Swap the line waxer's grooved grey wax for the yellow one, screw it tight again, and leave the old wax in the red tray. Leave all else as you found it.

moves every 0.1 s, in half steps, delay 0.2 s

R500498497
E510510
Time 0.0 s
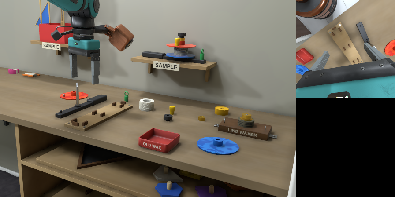C516 R453559504500600500431500572110

E534533
E568566
E600598
E621620
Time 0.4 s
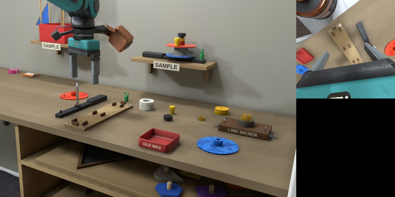C516 R453559504500600500431500572110

E627626
E616614
E588587
E553551
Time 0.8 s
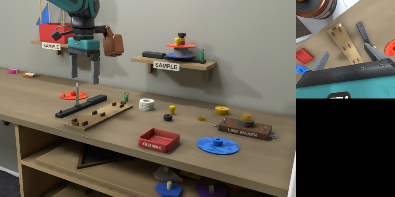C516 R453559504500600500431500572110

hold
hold
hold
hold
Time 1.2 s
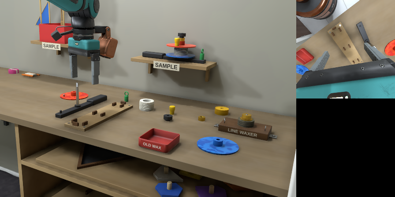C516 R453559504500600500431500572110

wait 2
R529490481506504494500
R559480465511508488500
R592472447517512483500
R606466438519512479500
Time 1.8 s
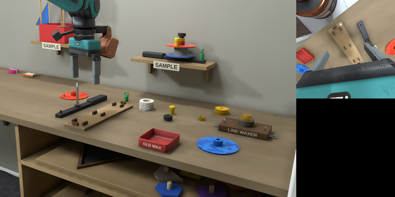C516 R455559503502600501432500573110

R617466435518514476500
R619464431519514474500
R620464430519514474500
R618464430518514474500
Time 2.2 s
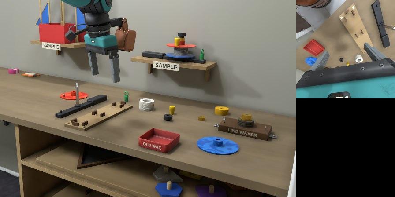C516 R474554492514598511438500578110

R619464432518514473500
R621464431518514471500
R621464430518516471500
R618462429516516472500
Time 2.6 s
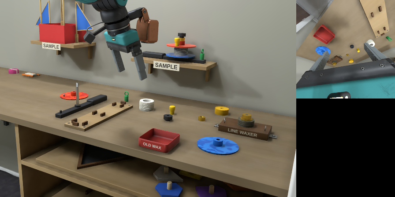C516 R495548481529593520444499583110

R616462431514516471500
R609464434512514472500
R590470445511512476500
R568476457508508481500
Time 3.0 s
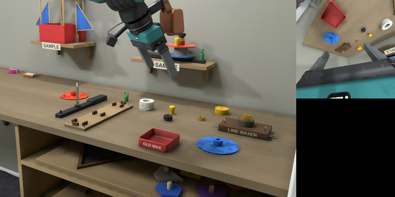C516 R516542469546585526452499588110

R541484474
hold
R504496496501502498500
hold
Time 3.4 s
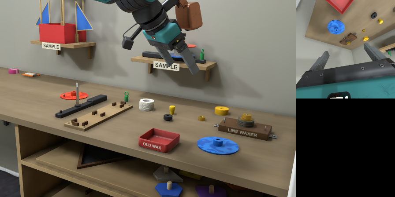C516 R526538462555579527456500590110

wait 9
R498496499
hold
hold
hold
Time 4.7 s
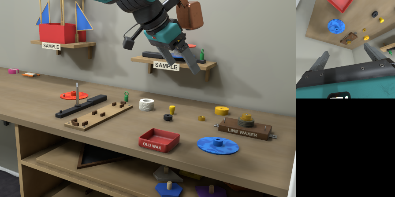C516 R527538462555579527457500590110

R521510508498514508500
R547524518495528515500
R575540532492544523500
R590548540491552527460
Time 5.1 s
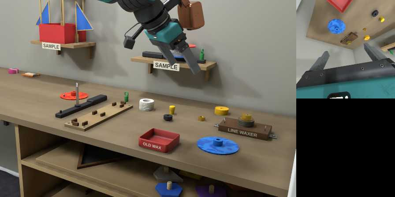C516 R528538462555579526458500591110

R593550545494558532460
R594550546497558532460
R593548545500558532468
R592548546503558532500
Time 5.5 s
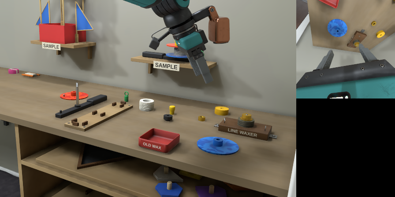C516 R544547470544590505491499600069

R592548548505558532500
R591550550508558531500
R592548553511558530500
R591548553514558529500
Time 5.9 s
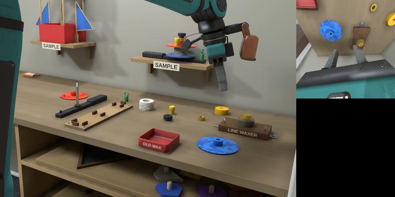C516 R561556478525597494527499596048

R585548551515556526500
R574552544515550524500
R551558531511534517500
R531562517
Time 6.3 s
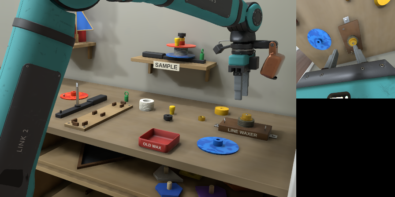C516 R577565488506600497558499581048

R511556506
R501546501
R499538501
R497530500
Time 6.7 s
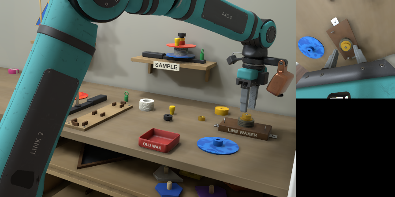C516 R582576491500600500567500574048

R497518500
R499506499500500500460
R499500499500500500460
R499498499500500500460
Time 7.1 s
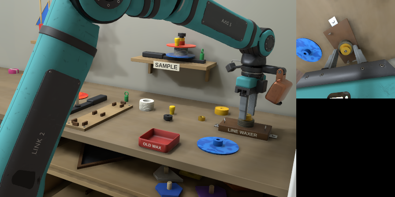C516 R582581491500600500567500574048

R497498500500500500473
hold
hold
R497498500500458500500
R499498499500414500500
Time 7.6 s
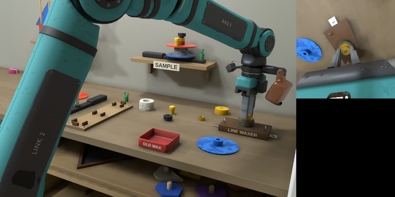C516 R582581491500600500567500574026

R497498500500380500500
R497498499500374500500
R497498499500372500500
R498498498500372500500
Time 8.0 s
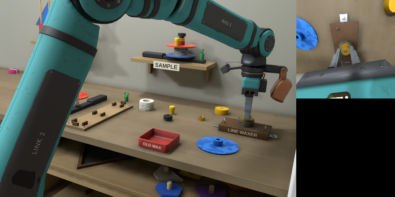C516 R582581491500600500523500597026

R498496500500370500500
R498496499500372500500
R498496499500372500500
R498496499500372500500
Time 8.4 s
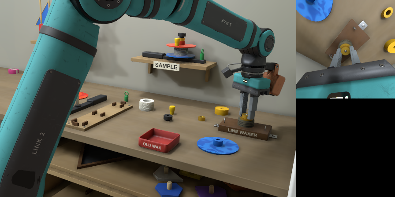C516 R582581491500600500448500585026

R497496500500370500500
R497496499500370500500
R497496499500372500500
R498496498500372500500
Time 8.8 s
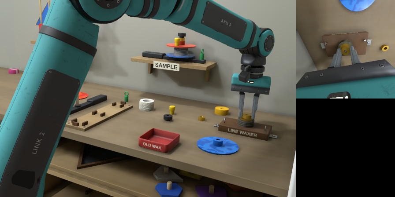C516 R582581491500600500403500523026

R498496498500372500500
R498496499500372500500
R498496499500372500500
R498496499500372500500
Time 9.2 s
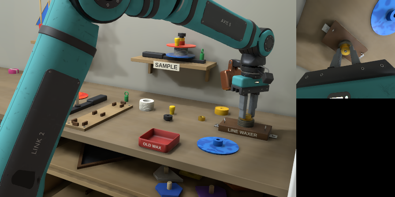C516 R582581491500600500415500448026

R499496499500370500500
R497496499500370500500
R497496499500372500500
R498496498500380500500
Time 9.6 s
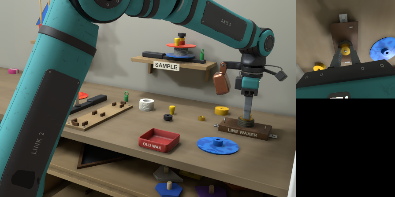C516 R582581491500600500476500403026

R498496500500416500500
R498496500500456500500
hold
hold
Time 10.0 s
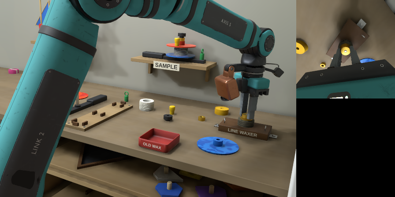C516 R582581491500600500536500407026

hold
hold
hold
R498494499
hold
hold
R497494501500500500515
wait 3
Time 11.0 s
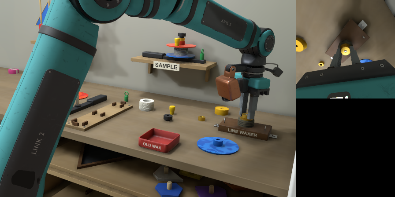C516 R582581491500600500542500409032

R498498499500524500500
R498498499500568500500
R499498497500610500500
R499498498500630500500
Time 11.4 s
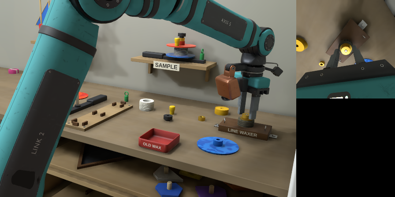C516 R582581491500600500539500408041

R498498498500636500500
R498498500500636500500
R498498501500636500500
R497498499500636500500
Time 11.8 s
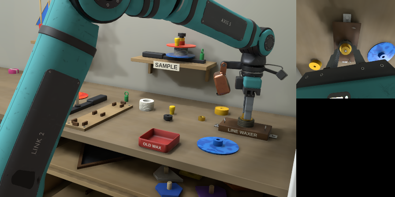C516 R582581491500600500469500405041

R499498499500636500500
R498498499500638500500
R498498499501638498500
R498498500500636498500
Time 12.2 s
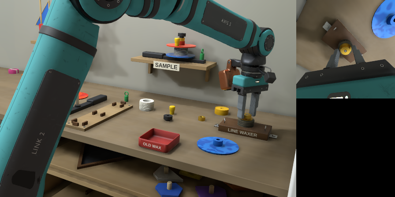C516 R582581491500600500409500458041

R498496498500636498500
R498498498500636500500
R499498498500636500500
R499498498500636500500
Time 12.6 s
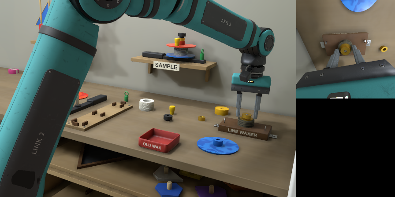C516 R582581491500600500408500539041

R499498499501636499500
R498498499501638498500
R498498499500638500500
R498498500500636500500
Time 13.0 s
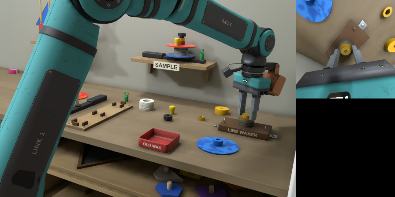C516 R582581491500600500467500594041

R498498500500636500500
R498496499500636500500
R497496499500636500500
R499498498500636500500
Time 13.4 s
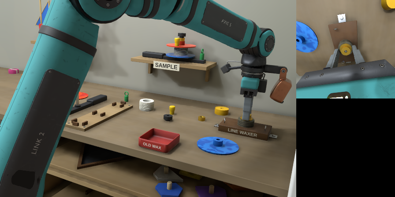C516 R582581491500600500548500588041

R500498500499636502500
R500498500499636502500
R500498500500638500500
R498498500500638500500
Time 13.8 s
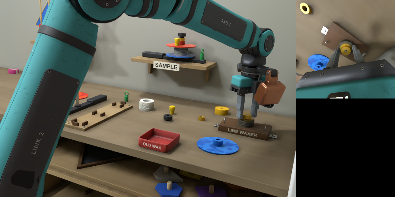C516 R582581491500600500597500524041

R498498498500612500500
R497498499500566500500
R499498498500526500500
R497496500500506500500
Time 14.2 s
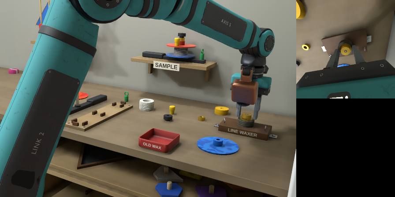C516 R582581491500600500584500446041

hold
hold
R499498498500500500460
hold
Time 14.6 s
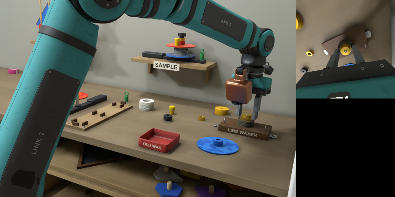C516 R582581491500600500577500437041

hold
hold
R499498498500474500500
R499498498500430500500
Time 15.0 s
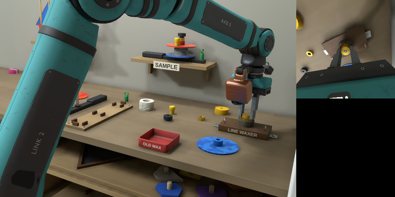C516 R582581491500600500577500437026

R499498498500390500500
R497496499500370500500
R498496501500366500500
R498496500500364500500
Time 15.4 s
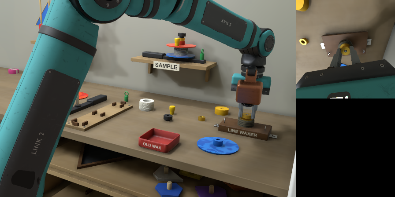C516 R582581491500600500597500475026

R498496500500364500500
R498496499500364500500
R498496499500364500500
R497496500500362500500
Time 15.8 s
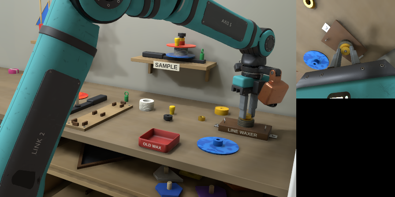C516 R582581491500600500584500555026

R497496500500362500500
R497496499500362500500
R498494499500364500500
R498494498500364500500
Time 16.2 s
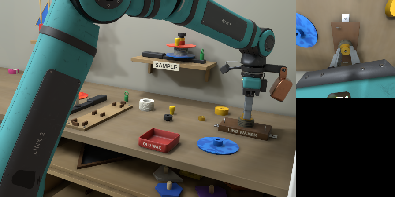C516 R582581491500600500526500597026

R498494498500364500500
R496494499500364500500
R497494498500364500500
R497494497500364500500
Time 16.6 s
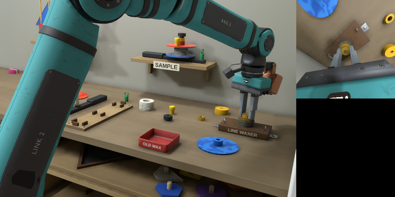C516 R582581491500600500438500578025

R499494498500362500500
R497494499500362500500
R498494498500362500500
R498494498500364500500
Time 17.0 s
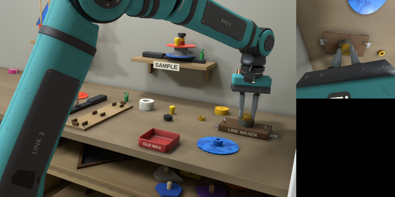C516 R582581491500600500401500517025

R499492498500364500500
R498492499500364500500
R498492499500364500500
R499492498500364500500
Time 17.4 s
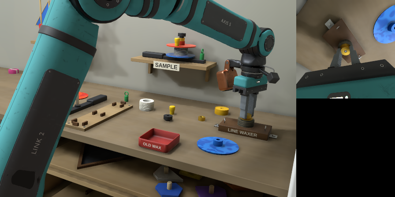C516 R582581491500600500428500431025

R499492498500362500500
R498492499500362500500
R498492498500388500500
R498492498500432500500
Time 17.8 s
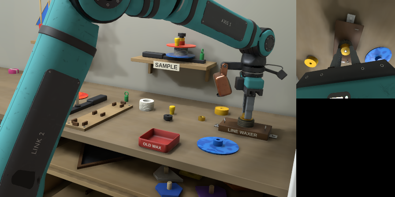C516 R582581491500600500503500400025

hold
hold
hold
hold
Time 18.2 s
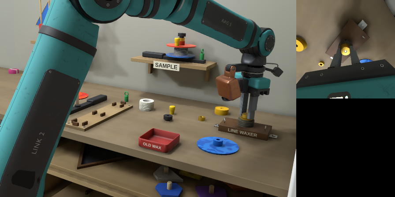C516 R582581491500600500542500409025

R498498499
hold
hold
hold
R498498499500500500516
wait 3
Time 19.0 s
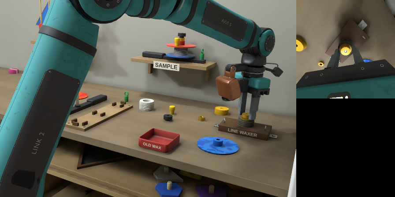C516 R582581491500600500542500409038

R498496499500516500500
R498494499500556500500
R498492499500594500500
R498494499500620500500
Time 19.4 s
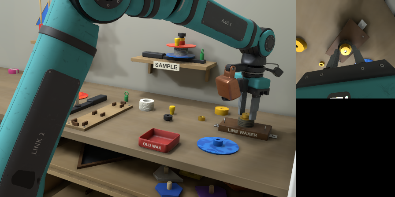C516 R582581491500600500538500407041

R498496498500632500500
R498498498500636500500
R498498499500636500500
R497498499500636500500
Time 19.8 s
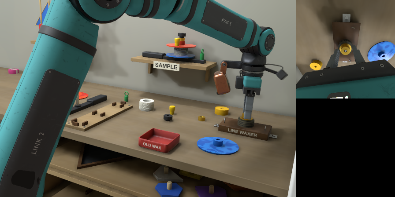C516 R582580491500600500467500405041

R499498498500636500500
R498498499500638500500
R498498499500638500500
R498498499501636498500
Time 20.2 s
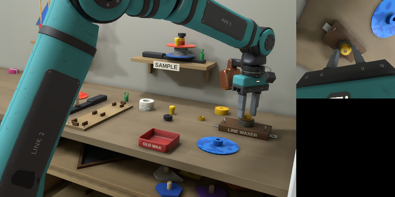C516 R582581491500600500408500460041

R498498500500636498500
R498496500500636498500
R498496501500636500500
R497498499500636500500
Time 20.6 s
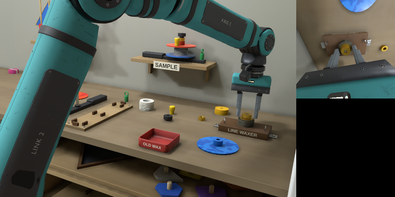C516 R582581491500600500409500541041

R499498499500636500500
R498498499500638500500
R498498499500638500500
R498498500500636500500
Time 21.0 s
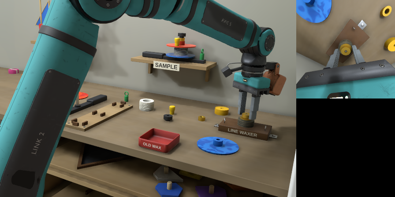C516 R582581491500600500469500595041

R498498500500636500500
R498498500500636498500
R499498498499636498500
R499498498500636500500
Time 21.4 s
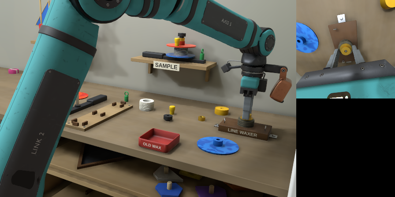C516 R582581491500600500541500591041

R499498499500636500500
R498498499500638500500
R498498499500636500500
R498498500500636500500
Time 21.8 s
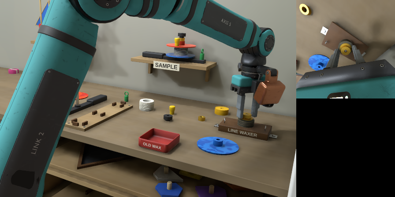C516 R582581491500600500595500532041

R498498500500626502500
R498496501501586502500
R500496500500542500500
R499496498500512500500
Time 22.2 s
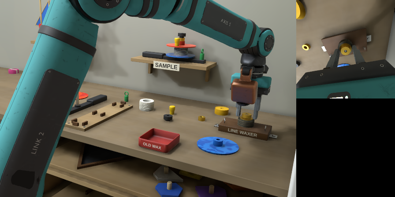C516 R582581491500600500588500452041

hold
hold
hold
R497498500500500500460
hold
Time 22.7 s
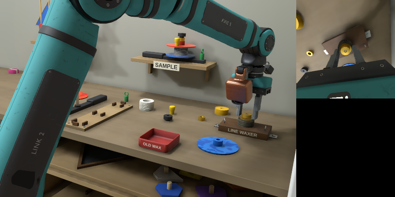C516 R582581491500600500577500437041

hold
hold
hold
R499498498500470500500
R499498498500426500500
